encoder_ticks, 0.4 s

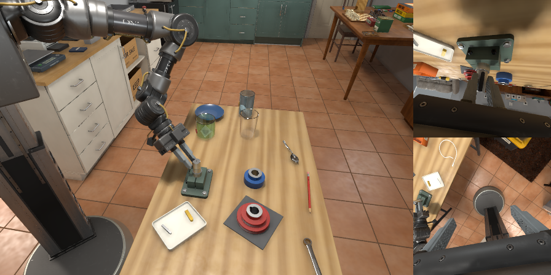R joints 151 -5 -117 105 -38 50 -151, 385 33 473, 0 0 -100, 0 -100 0, 110. L joints 42 79 -118 127 54 -54 70, 372 493 89, 70 26 -67, -35 94 0, 18. Torso joints 869. Camera 876 211 648, -64 44 -62, 57 82 -1
3764,1991,717,3243,1610,2616,331,110,2530,2946,711,3495,2661,1431,2847,18,869

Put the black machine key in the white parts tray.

3763,1990,715,3240,1610,2617,329,110,2533,2946,711,3492,2652,1431,2854,0,869
